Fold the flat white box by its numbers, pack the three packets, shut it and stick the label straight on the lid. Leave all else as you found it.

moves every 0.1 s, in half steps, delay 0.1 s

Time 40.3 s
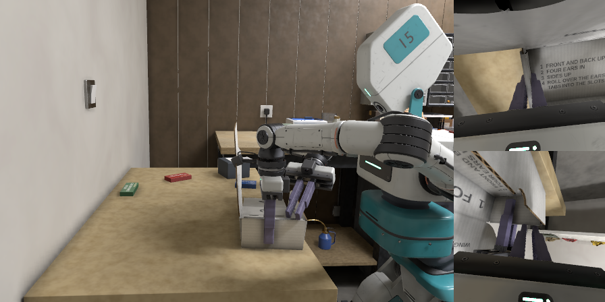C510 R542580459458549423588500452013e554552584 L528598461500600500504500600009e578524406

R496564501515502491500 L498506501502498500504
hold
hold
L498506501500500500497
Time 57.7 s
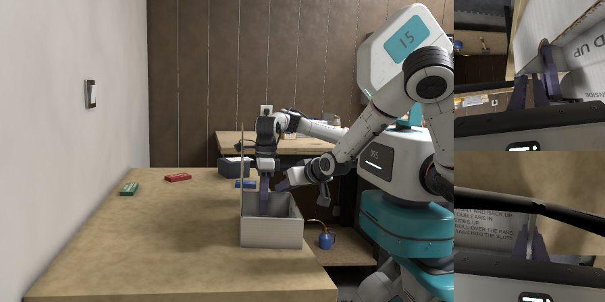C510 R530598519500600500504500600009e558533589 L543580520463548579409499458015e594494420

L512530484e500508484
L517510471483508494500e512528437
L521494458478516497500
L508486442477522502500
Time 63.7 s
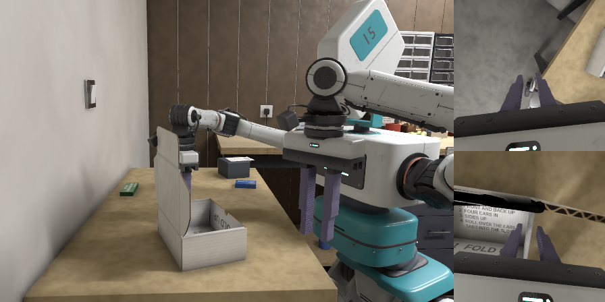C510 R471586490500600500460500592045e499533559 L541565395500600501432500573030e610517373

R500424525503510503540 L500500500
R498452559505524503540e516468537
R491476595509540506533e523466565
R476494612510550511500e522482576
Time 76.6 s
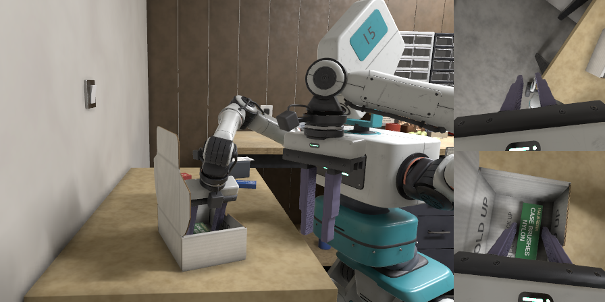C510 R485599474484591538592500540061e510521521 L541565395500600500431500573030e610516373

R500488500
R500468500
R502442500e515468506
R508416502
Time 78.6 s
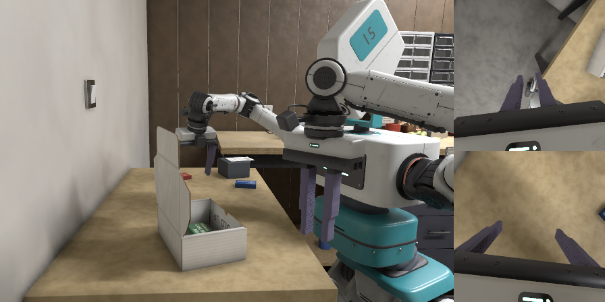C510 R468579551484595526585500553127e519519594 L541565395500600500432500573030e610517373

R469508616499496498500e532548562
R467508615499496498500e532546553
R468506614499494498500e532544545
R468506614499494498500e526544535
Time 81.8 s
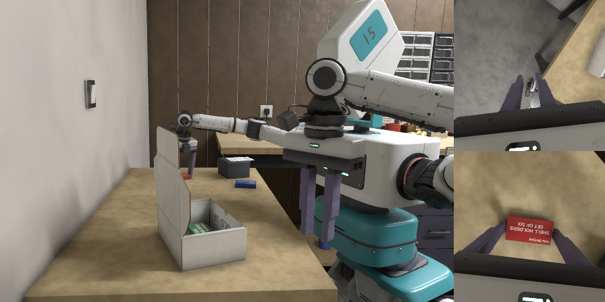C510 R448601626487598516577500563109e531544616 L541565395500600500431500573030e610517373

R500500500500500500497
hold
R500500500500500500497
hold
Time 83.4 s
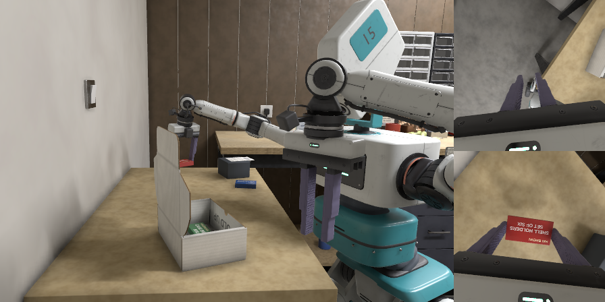C510 R451582617486598516575500567104e531541615 L541565395500600500431500573030e610517373

R525490376499470498500
R526496372498468500500
R526496372498468500500
R526496372498470500500
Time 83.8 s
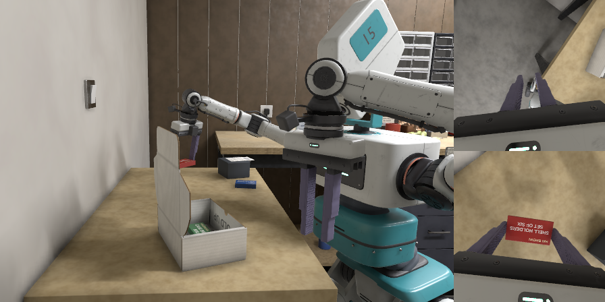C510 R456578592483598513559500581104e531540614 L541565395500600500431500573030e610517373

R526498372499470498500e476470473
R526496370499468498500e471464466
R526494370498468500500e469462459
R526496372498470500500e468464455
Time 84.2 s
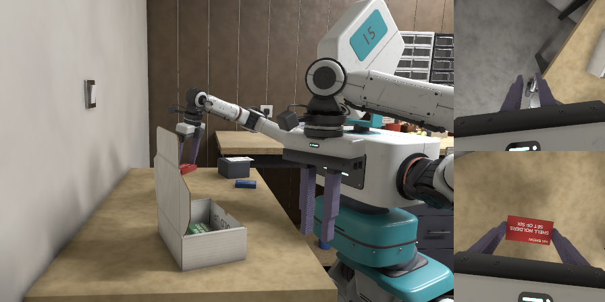C510 R461577564481598509538499592104e525534609 L541565395500600500432500573030e610516373

R526496372498470500500e464464446
R524496372498468500500e464464439
R526496372498468500500e466462432
R526496372498468500500
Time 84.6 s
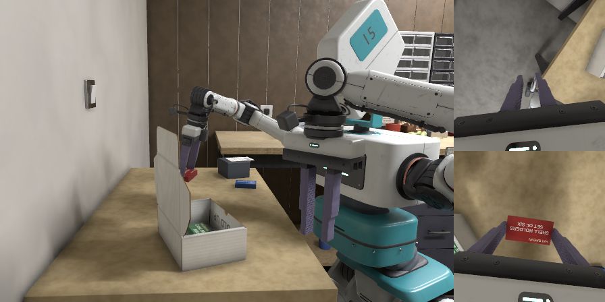C510 R466576536479598504516499599104e518526597 L541565395500600500432500573030e610516373

R526494372498468500500
R526496372498470500500
R524496372498470500500e475474409
R524494372498470500500
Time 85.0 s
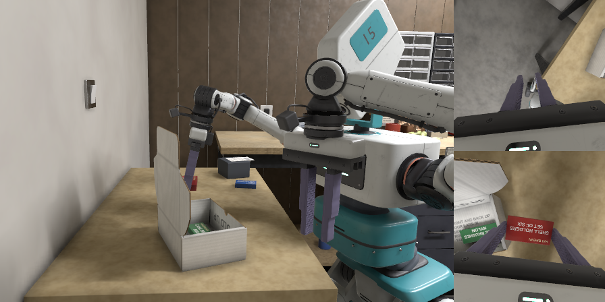C510 R472575509479598499493500600104e510519580 L541565395500600500431500573030e610517373

R525494376500470500500
R524496378500470500500
R520500387498472501500
R506524417498480501500
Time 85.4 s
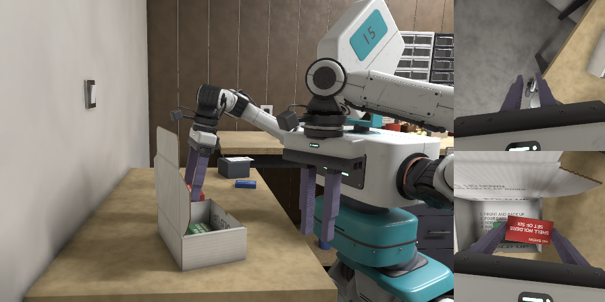C510 R477574481481598495470499595104e506516557 L541565395500600500431500573030e610516373

R488550450498490501500e492518459
R474574473498496500500e487528476
R471584484
R478576490
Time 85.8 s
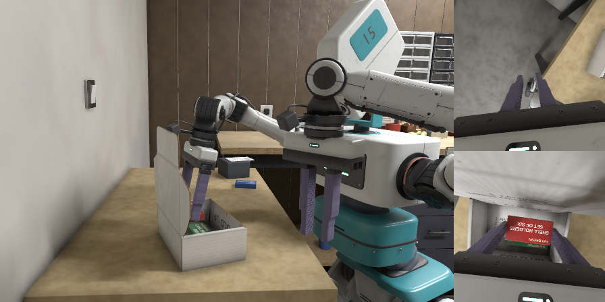C510 R475584467481598492461500592104e504520546 L541565395500600500432500573030e610516373

R487560495500500502500
R494540499
R500528502500500500513
R500514502
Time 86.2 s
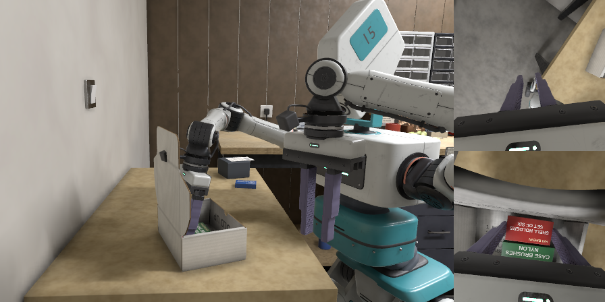C510 R472598466481598492460500592104e501526545 L541565395500600500432500573030e610516373

hold
R500498500
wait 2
R500498500
R500482500
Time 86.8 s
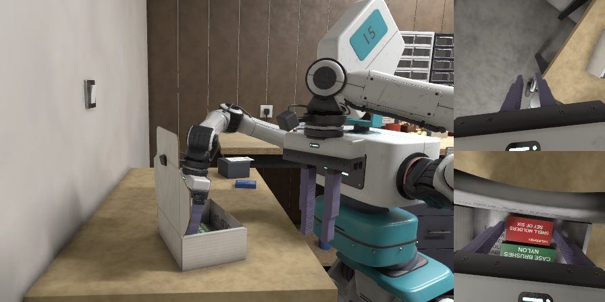C510 R472600466481598492461500592117e501527545 L541565395500600500431500573030e610516373

R502460500
R511434505
R522418512
R529410517
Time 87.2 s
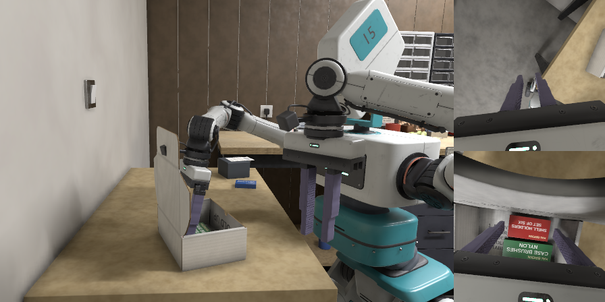C510 R473592467481598492461500592117e502524545 L541565395500600500431500573030e610516373

R530416528500502498497e521456524
R527438556501510494500
R520460585502516490500
R513474604503518488500
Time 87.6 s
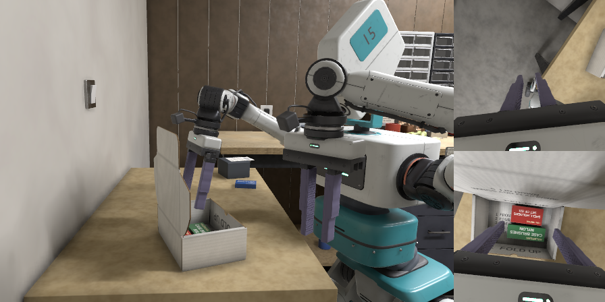C510 R479574474482598492464501593117e506515552 L541565395500600500431500573030e610517373

R513480613505520487497
R513482614505522487500
R513482614505520487497e520506583
R510482616503520486500e525508581
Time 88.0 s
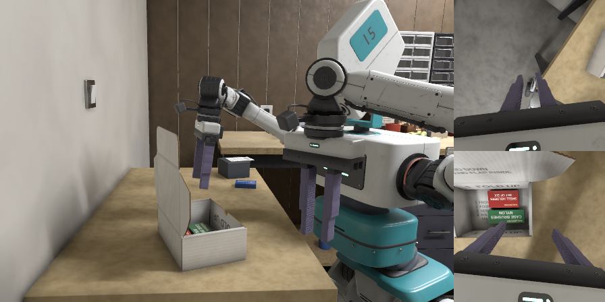C510 R482569497490599496478501597111e509516571 L541565395500600500432500573030e610517373

R510484610503520486497e525514574
R509490589505516489500
R507492562504512493497
R503496530
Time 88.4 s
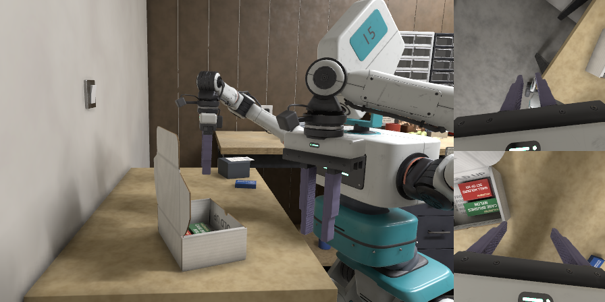C510 R485565520498600499491501600105e514519587 L541565395500600500432500573030e610516373

R500498508502502499497
hold
R500502500500500498497
hold
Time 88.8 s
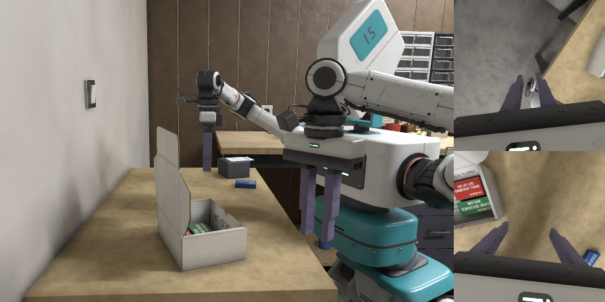C510 R485565524500600500494500600099e515519589 L541565395500600500431500573030e610516373

R500500500500500500497
B497500495
R500500500500500500497 B489500482
B479501465
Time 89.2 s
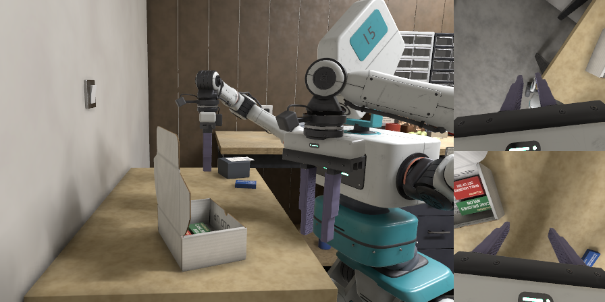C510 R486565524500600500495500600093e516519590 L540565395500600500432500573030e609516373

R503498505500500502497 L501498504 B470501450
B464502440
R501500502500500500497 B462502435
L500500500 B462502435
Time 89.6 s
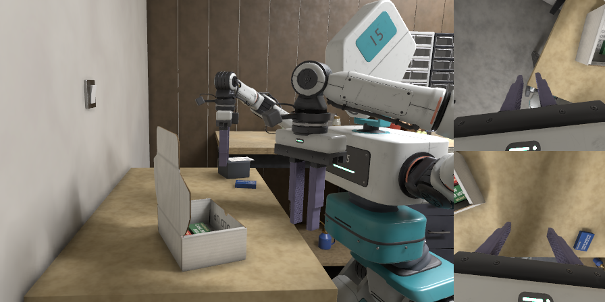C510 R502565546500600500509500600087e541519606 L538565410500600500443500582030e603516378

R500500500500500500497 L498500500 B465502441
B472502452
R499500498500500500497 B481501466
L499502498 B491500483
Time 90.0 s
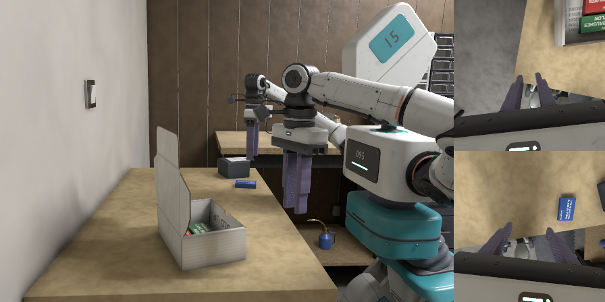C510 R526565569499600500526501596081e575520622 L537564430500600499458501591030e595516386

R497502497500500498497 L500502498
hold
R499500498502500500497
hold
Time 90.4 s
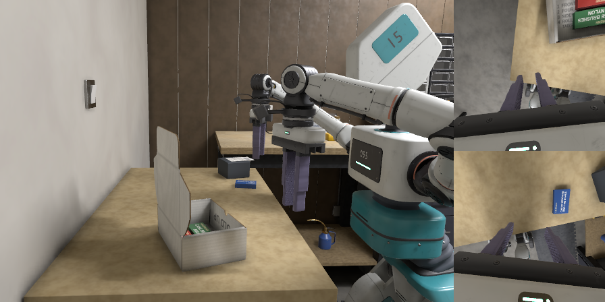C510 R530565572500600500529500596075e580520623 L537565432500600500461500592030e594516388

R500500500500500500497
R500500500
R500500500500500500497
hold
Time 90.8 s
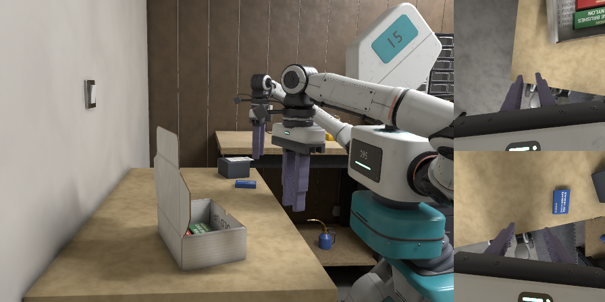C510 R530565572500600500529500596069e580519623 L537565432500600500461500592030e594516388

R500500500500500500497
hold
R500500500500500500467 L497500503500496500492
L486504513500484500500
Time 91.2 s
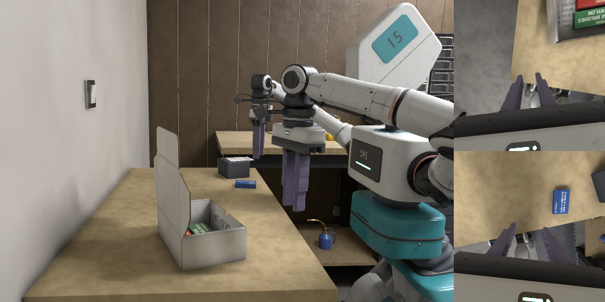C510 R530565572500600500529500596063e580519623 L537565432500600500461500592030e594516388

L472508528500466500500
L458510545500446500500
L446514559500432500500
L441516562500426500500e452474560
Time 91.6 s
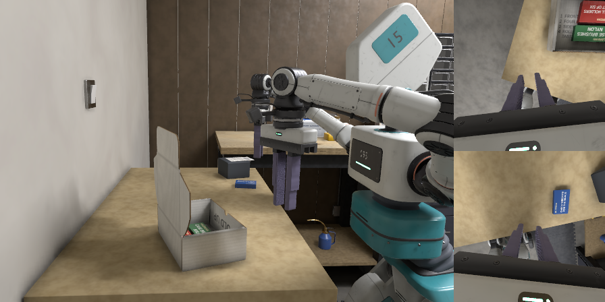C510 R530565572500600500529500596030e580519623 L532566438501600500439501579022e589514393

L439516561500426502500
L439514561501426502500
L441514564501426502500
L441514564500424502500
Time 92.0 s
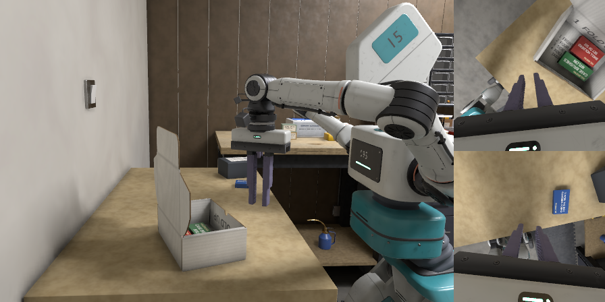C510 R530565572500600500529500596030e580519623 L519570452501600500406501535022e578510407

L441516562500426502500e460496577
L442524558501428502500
L450532551501436502500
L467546533500460502500
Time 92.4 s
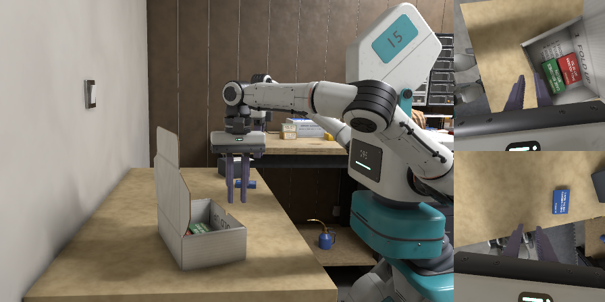C510 R530565572500600500529500596030e580519623 L506574466501600500402501480022e568510424

L484554515500482502500
L495558503
L500558500
L500546500
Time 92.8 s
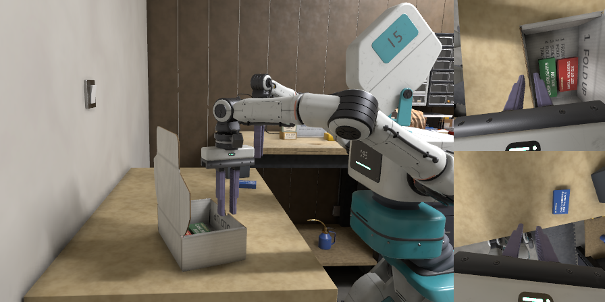C510 R530565572500600500529500596030e580519623 L502585471500600500408500461022e564515429

L500532500500500500478
L500514500
hold
hold
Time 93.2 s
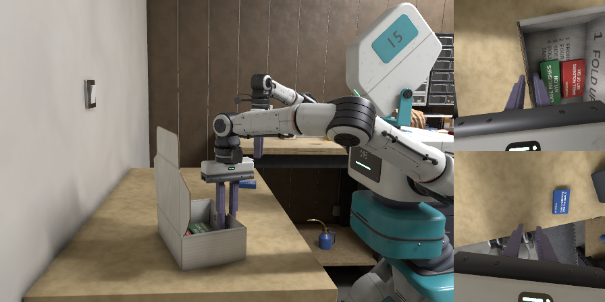C510 R530565572500600500529500596030e580519623 L502592471500600500408500461009e562517427

L502500500
L509500506502506500500
L519500513502514500500e507488496
L532500522500522500500
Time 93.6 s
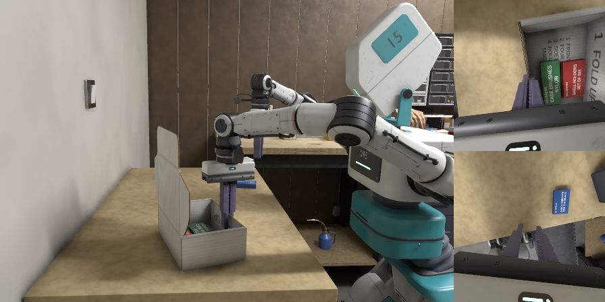C510 R530565572500600500529500596030e580519623 L502592471500600500408500462003e563517427

L542500529500526500500
L546500530500530498500
L544500530500530500500
L544500530500530500500
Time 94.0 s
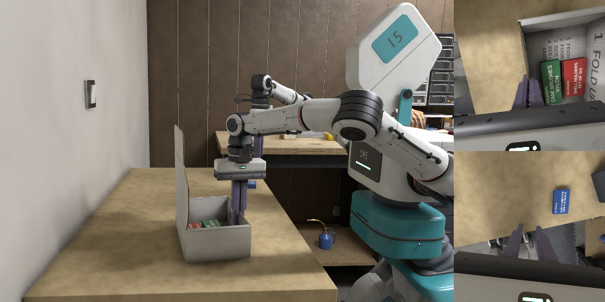C510 R530565572500600500529500596030e580519623 L511592476500600500402500480003e565514425

L546500530500530498500
L546500530500530498500
L541500527502528499500
L532500522502524499500
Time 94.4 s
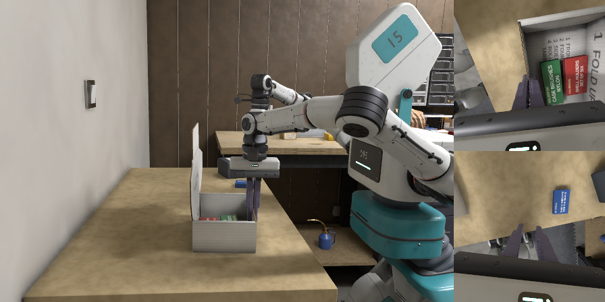C510 R530565572500600500529500596030e580519623 L520592482500600499400500501003e566512425

R499502504500500500540 L521500516500516500517
R493512521500496500540 L512500509
R485526542500492500540
R477544568500486500540
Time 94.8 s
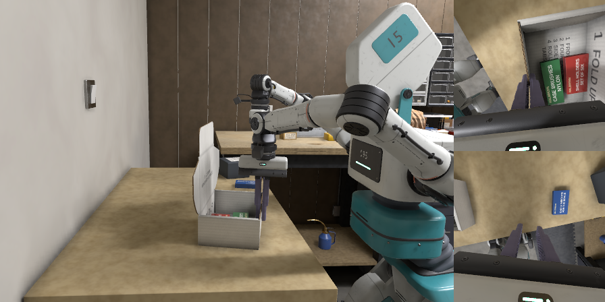C510 R529566574500600500528500596044e581520624 L526592486500600500401500514015e567511425

R470556587500482500500 L498494500
R468558595500482500500 L500478500
R469554591500484500500e519530523 L500456500e514480503
R476544572502486500500 L499428498e519472505
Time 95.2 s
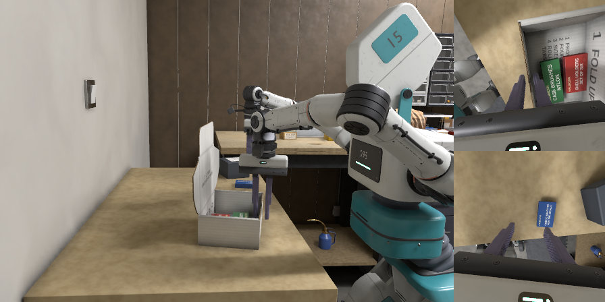C510 R523577591500600499516500599070e584529631 L526590486500600500401500514020e567511424

R484530549502490500500 L494412490502502500510e521472497
R492514523 L483422463505502503500
L469442435508500508500
L459452416511500513500
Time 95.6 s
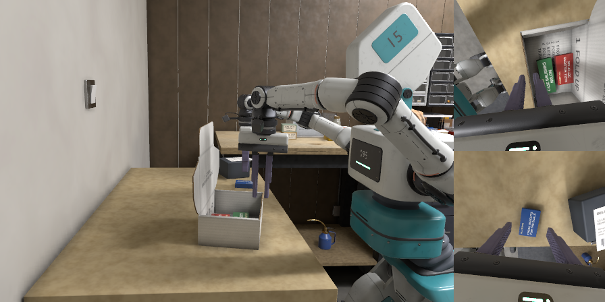C510 R520584603501600500509500600084e586532633 L524574482498600502401498515021e572506422

L453456406513502514500
L450458403513502514500
L448462403513502514500e530516448
R500500500 L450466405511502513500
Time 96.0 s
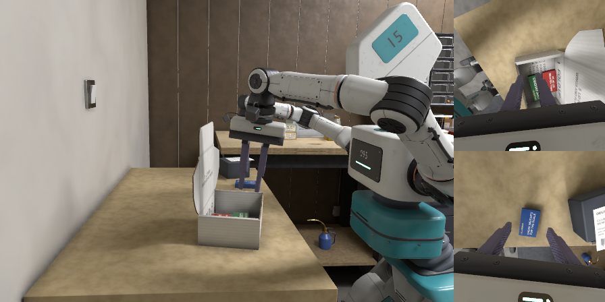C510 R520584603500600500509500600084e586532633 L514564463489599512402487515030e578509407

L449470409510500511500
L446478412506500510500
L445482414504500507500
L447484417506500508500
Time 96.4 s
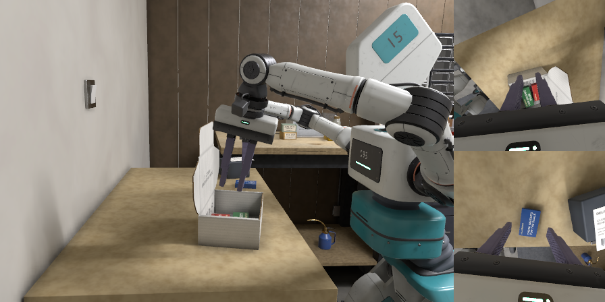C510 R520584603500600500509500600084e586532633 L502557443481596520404478514030e581513400

L450486421506500508500
L458490436502500507500
L471494458501500504500
L486496480
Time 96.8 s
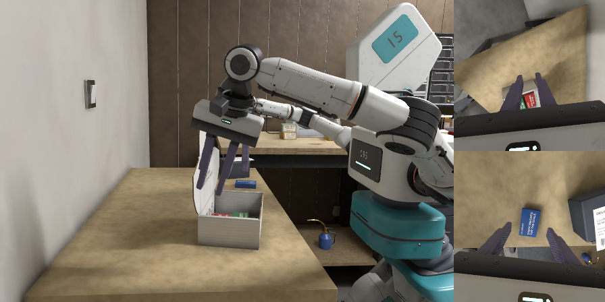C510 R520584603500600500509500600084e586532633 L491554426477594525405473514030e577516402

L495498495
hold
hold
R502520500
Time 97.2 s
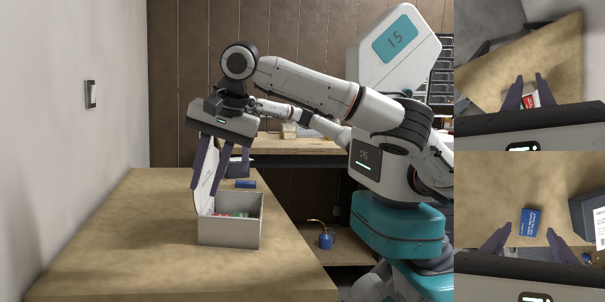C510 R520584603500600500509500600084e586532633 L489553423476594525405472513030e576517403

R506542500
R506562501
R504570501500502502497
R502560500
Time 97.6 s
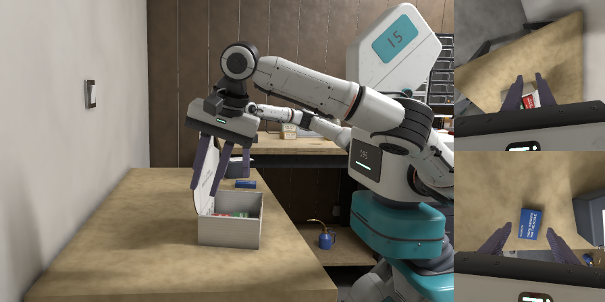C510 R521592603500600500509500600084e588536635 L489553423475594525405472513030e576517403

R500540500500500500500
R500518500
R500506500
R500500500500500500497
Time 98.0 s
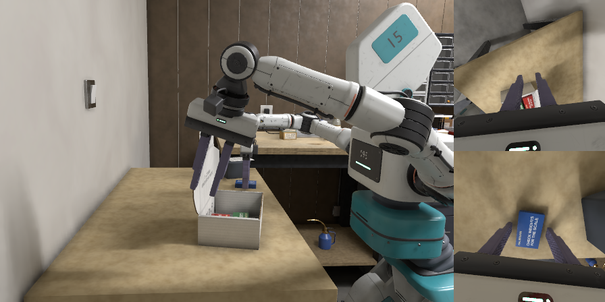C510 R521601603500600500510500600081e588539636 L489553423475594525405472513030e576517403

hold
R500500500500500500497
hold
R500500500500500500497
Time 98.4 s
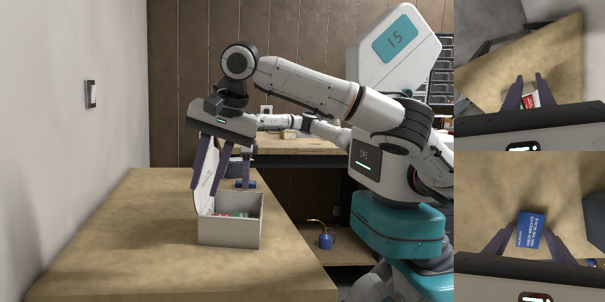C510 R521601603500600500510500600075e588539636 L489553423475594525405472513030e576517403

hold
R500500500500500500497
hold
R500500500500500500497
